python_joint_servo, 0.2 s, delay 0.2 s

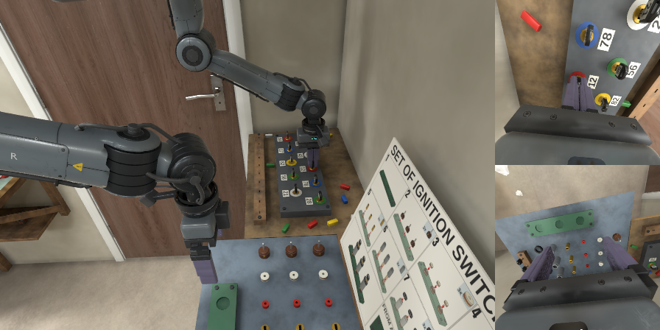R joints -58 15 -7 128 -6 -69 22, 90 -236 185, 0 0 -100, 0 100 0, 94. L joints -7 3 -4 72 -4 -65 99, 347 234 27, 1 0 -100, -100 0 -1, 6. Torso joints 757. Base. Camera 211 -603 652, -8 80 -59, 99 2 -10
right.servo_j([-1.008, 0.270, -0.125, 2.232, -0.099, -1.200, 0.387])
right.gripper.move(0.094)
left.servo_j([-0.118, 0.045, -0.078, 1.262, -0.078, -1.135, 1.720])
left.gripper.move(0.006)
torso.move(0.757)
base.move(0.000, 0.000, 0.000)

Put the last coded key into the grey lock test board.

left.servo_j([-0.117, 0.044, -0.075, 1.257, -0.081, -1.132, 1.719])
left.gripper.move(0.019)
